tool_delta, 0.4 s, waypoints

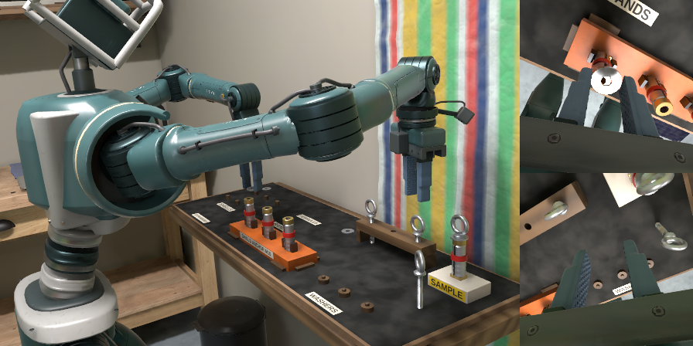R 261 296 908, 0 100 0, 23 0 -97, 34. L -46 344 1208, 1 100 0, 68 0 -73, 29. Base. Camera 484, -2 25 97, 100 8 0

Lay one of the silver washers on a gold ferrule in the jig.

R500500500 L487497506500499500497 B500500500
